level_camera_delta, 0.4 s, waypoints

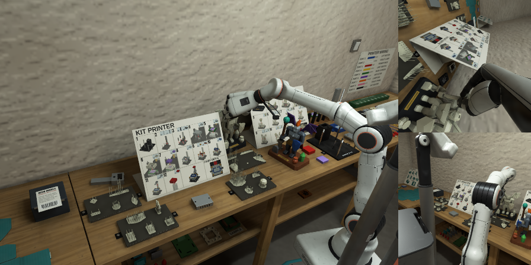R 192 644 1268, -24 71 67, -92 5 -38, 0, tips 24 52 176, 23 77 178, 9 64 89, -14 61 79, -31 59 72. Base. Camera 853, 3 51 86, 100 -6 0

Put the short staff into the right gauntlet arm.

R501502500499498501500t500507498i501494498m500500500r500500500l501500500
